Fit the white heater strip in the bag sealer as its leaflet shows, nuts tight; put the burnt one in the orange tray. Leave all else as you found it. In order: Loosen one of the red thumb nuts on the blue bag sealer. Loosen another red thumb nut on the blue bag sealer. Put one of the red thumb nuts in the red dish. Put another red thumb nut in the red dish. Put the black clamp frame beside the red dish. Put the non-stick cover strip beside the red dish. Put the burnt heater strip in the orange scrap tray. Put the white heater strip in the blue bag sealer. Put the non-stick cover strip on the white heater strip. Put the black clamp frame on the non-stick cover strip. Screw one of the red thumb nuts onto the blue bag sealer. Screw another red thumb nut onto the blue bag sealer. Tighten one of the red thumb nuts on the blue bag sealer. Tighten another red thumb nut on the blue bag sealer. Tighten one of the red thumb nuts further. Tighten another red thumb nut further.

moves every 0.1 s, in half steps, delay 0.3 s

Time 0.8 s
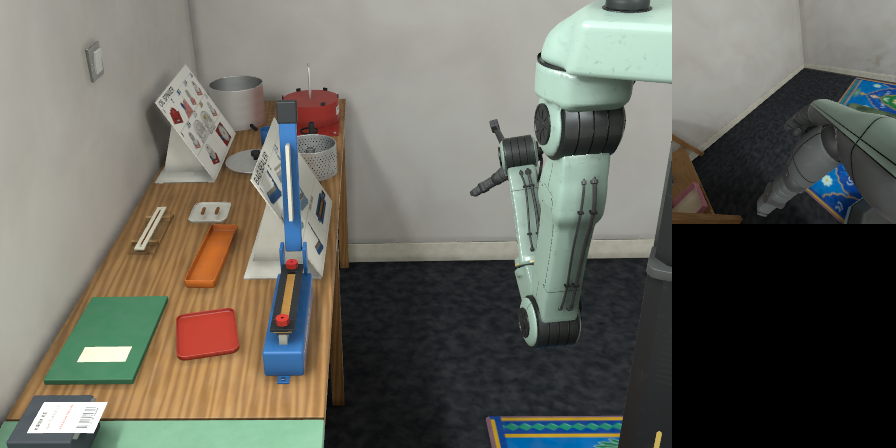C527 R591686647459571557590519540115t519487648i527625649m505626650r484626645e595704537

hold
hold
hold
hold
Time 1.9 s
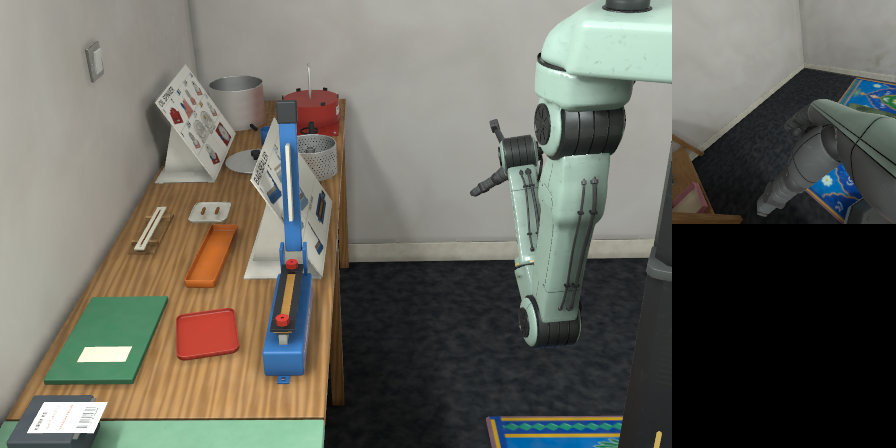C527 R591686647459571557590519540115t519487648i527625649m505626650r484626645e595704537

R503450499e496458518
R503456499e496458511
R503462499e497458508
R503464499e498458506
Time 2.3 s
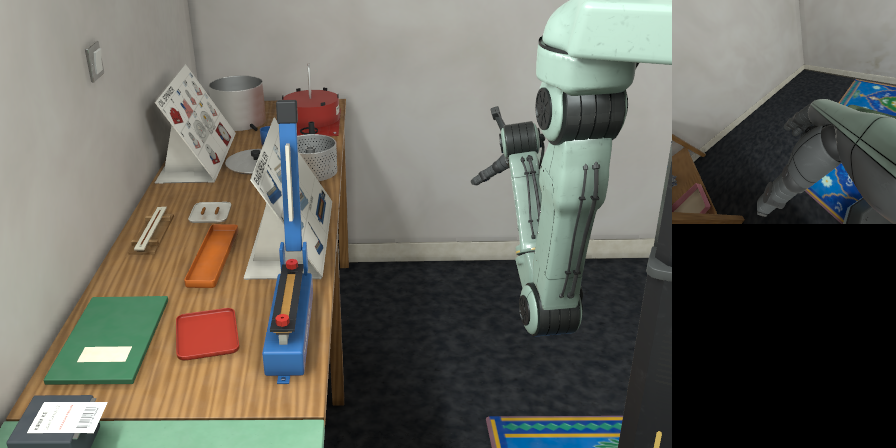C527 R591678647459571558590519540115t519487648i527625649m505626650r484626645e595696538

R503460499e497458508
R503462499e497458508
R504464499e497460508
R504464499e498460506
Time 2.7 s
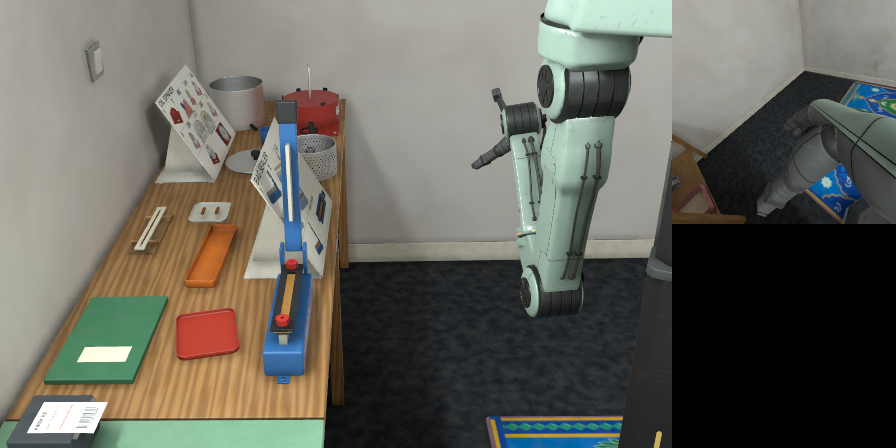C527 R591668647459571557590519540115t519487648i527625649m505626650r484626645e595687539

R503462499e497458508
R503466499e497460503
R503476499e497462497
hold
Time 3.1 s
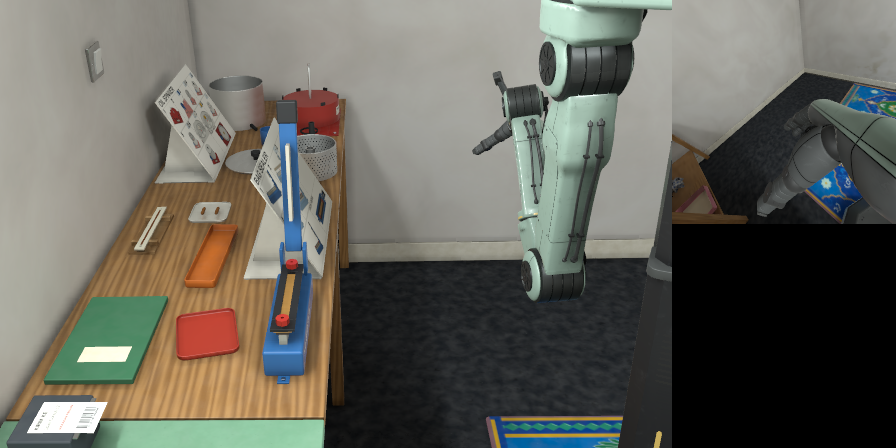C527 R591658647459571557590519540115t519487648i527625649m505626650r484626645e595676539

hold
hold
hold
hold
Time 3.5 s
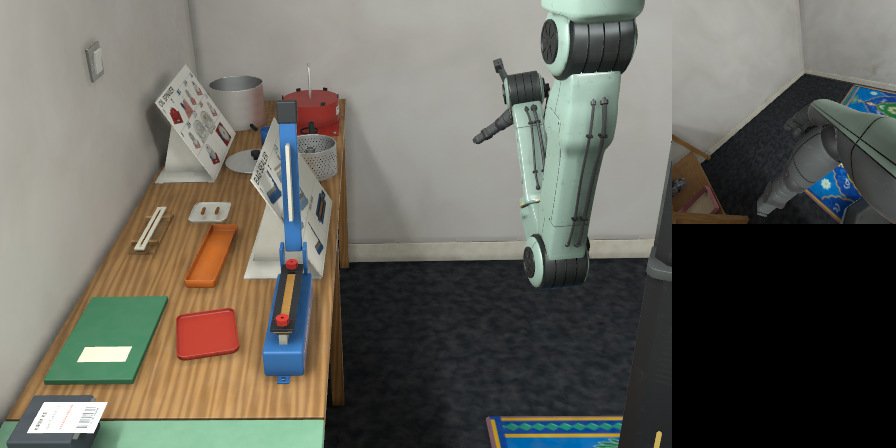C527 R591654647459571557590519540115t519487648i527625649m505626650r484626645e595671537

hold
B500500497
B500500491
B500500484
